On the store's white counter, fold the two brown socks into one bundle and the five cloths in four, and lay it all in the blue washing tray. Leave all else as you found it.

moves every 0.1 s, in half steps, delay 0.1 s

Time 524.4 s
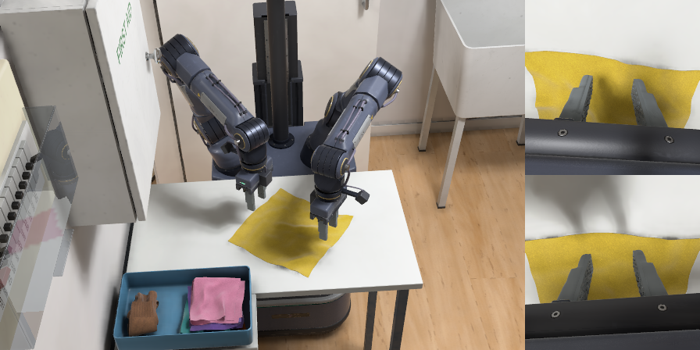C540 R484800577500600500554500584043e437718635 L529800547501600500446500416043e568730616

hold
hold
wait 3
L502498502
hold
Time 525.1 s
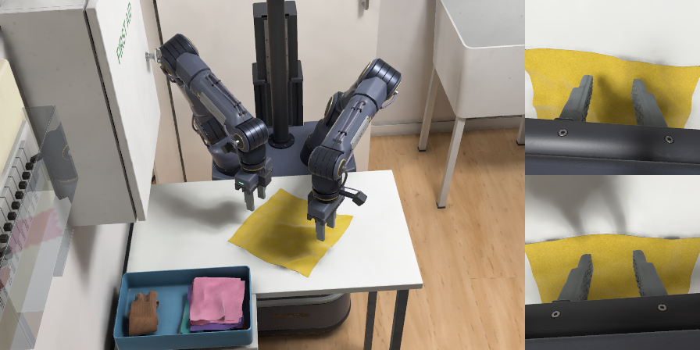C540 R484800577500600500555500584043e437718635 L528800547500600500445500416043e567731615

hold
hold
R502516502 L502516502
R502532500500498500500 L502534502
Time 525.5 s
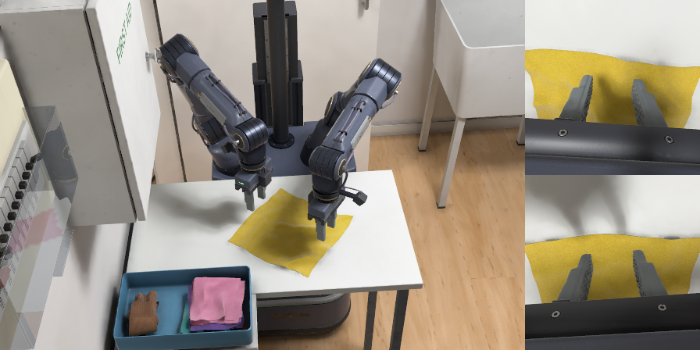C540 R484801577500600500555500584043e437718635 L529801547500600500445500416043e567731615

R502540500 L502540502500498500500
R502536500 L500536502e508512488
R500526502 L500526502
R500516502 L500516502
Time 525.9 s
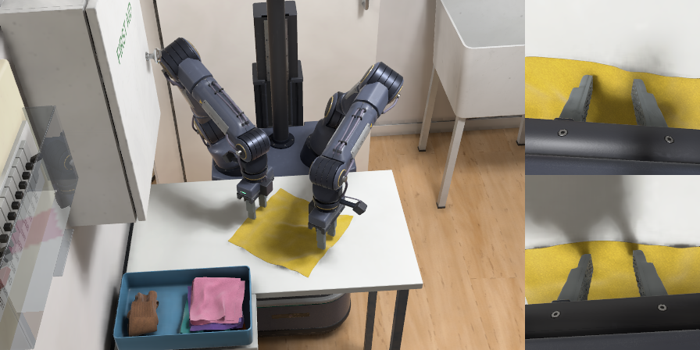C540 R484809576500600500554500584043e438719632 L529809547500600500446500416043e568733613

R500512502 L500510502
R500508502 L500508502
hold
hold
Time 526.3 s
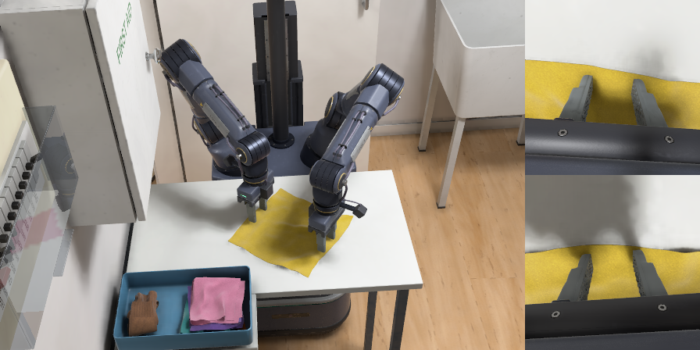C540 R484811576500600500554500584043e438719631 L529811547500600500446500416043e569733612

R500500500
hold
hold
hold
R500500502500500500494 L500502502500500500496
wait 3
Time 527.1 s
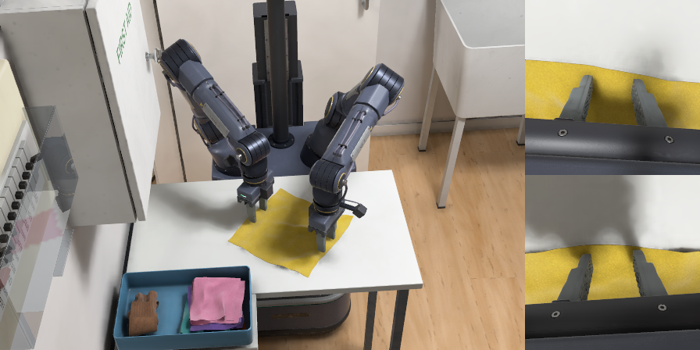C540 R484811576500600500554500584043e438719630 L529811547500600500446500416043e569733612

hold
hold
R500500502500500500497 L500502502500500500495
hold
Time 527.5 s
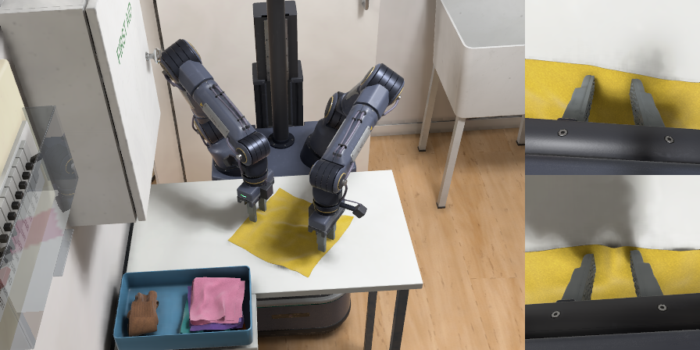C540 R484811576500600500554500584035e438719630 L529811547500600500446500416034e569733612

hold
hold
R500500502500500500495 L500502504500500500497
hold
hold
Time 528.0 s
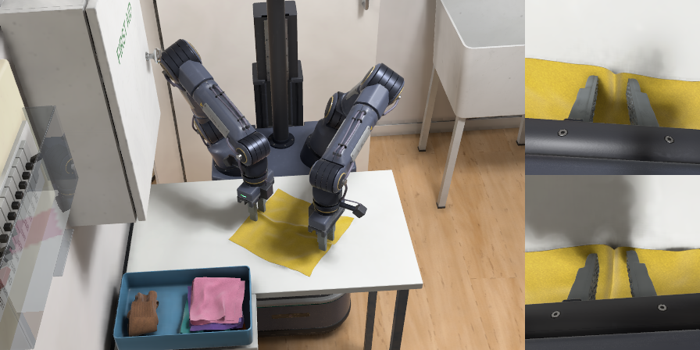C540 R484811576500600500554500584030e438719630 L529811547500600499446500416031e569733612

L500502502
R500500502500500500496 L500502502500500500494
hold
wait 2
R500500502500500500495 L500502504502500500497
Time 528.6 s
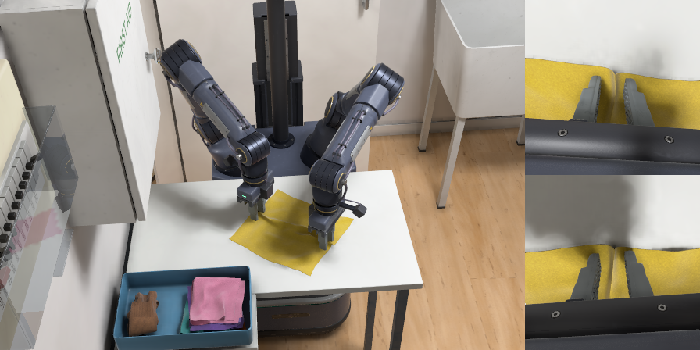C540 R484811576500600500554500584026e438719630 L529811547500600499446499416025e569733613

hold
L500502502
hold
R500500500498500500497 L500502502500500500495
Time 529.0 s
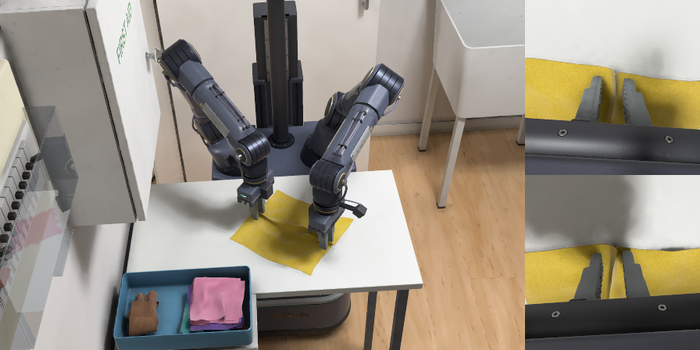C540 R484811576500600500554500584021e438719630 L529811547500600500446500416022e568733612

R500500500498500500497
R498500502500500500500
hold
R500500502500500500494 L500502502500500500496
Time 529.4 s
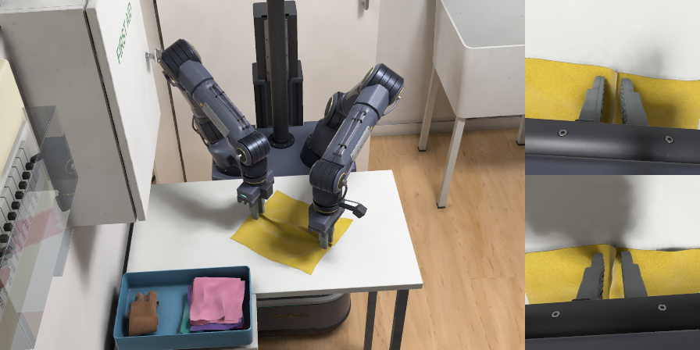C540 R484811576500600500554500584018e438719630 L529811547500600500446500416017e568733612

hold
hold
hold
R500500502500500500497 L500502504500500500496
hold
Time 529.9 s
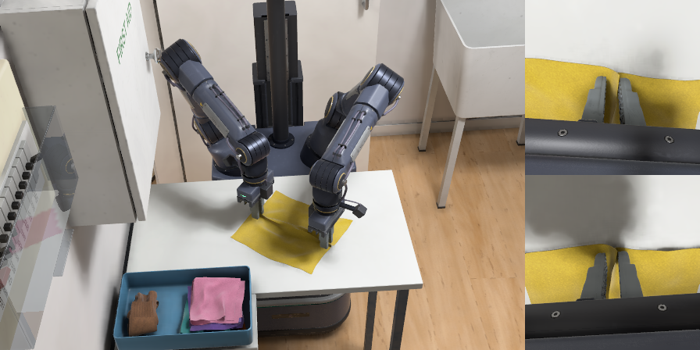C540 R484811576500600500554500584009e438719630 L529811547500600499446500416009e568733612

hold
hold
R500500500500500500497 L500502502500500500497
hold
R500500502500500500505 L500502502502500500505
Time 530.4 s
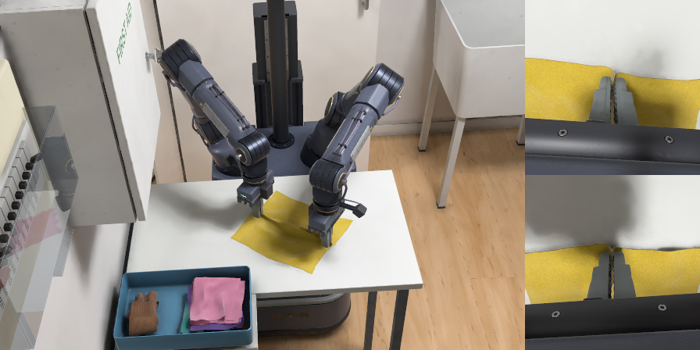C540 R484811576500600500554500584003e438719630 L529811547500600499446499416003e569733613

hold
R500500502500500500495 L500502504500500500495
hold
hold
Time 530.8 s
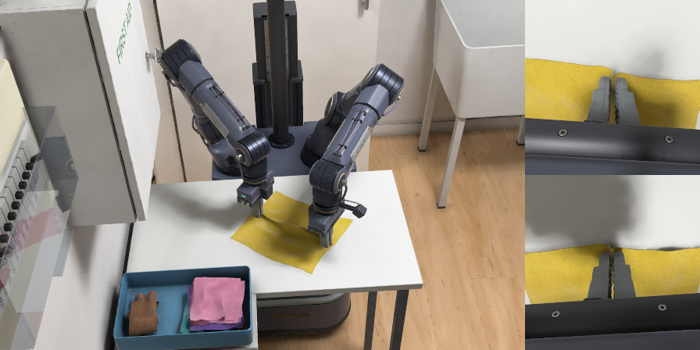C540 R484811576500600500554500584003e438719630 L529811547500600500446500416006e569733612

hold
hold
hold
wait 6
R500492500 L500494502
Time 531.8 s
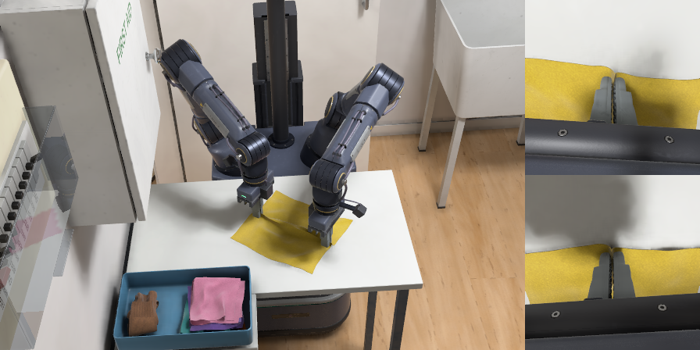C540 R484811576500600500554500584002e438719630 L529811547500600499446500416002e569733613

R498482500 L500484500
R498472498 L500472498
R498468498 L498466498
R498466498 L498466498
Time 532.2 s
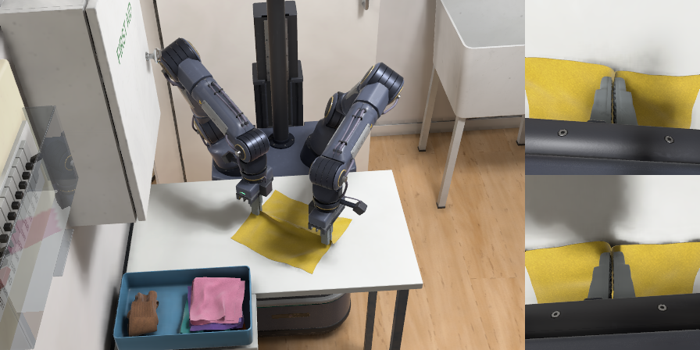C540 R484807576500600500554500584002e438719632 L529807547500600500446500416002e568733613

R498464496 L498464496
R496458492 L498456494
R494452490500498500500 L496450492500498500500
R492444486 L492444488
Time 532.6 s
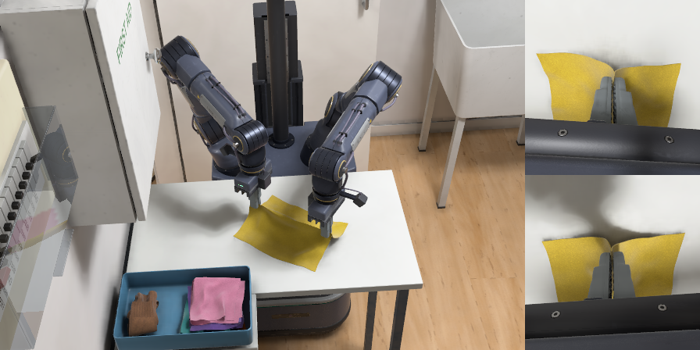C540 R483799574500600500554500584002e437718633 L529799545500600500446500416002e567732613

R491438482 L493440484
R491438480500498500500 L493438482
R491440480 L491440482500498500500
R493448482 L493446484
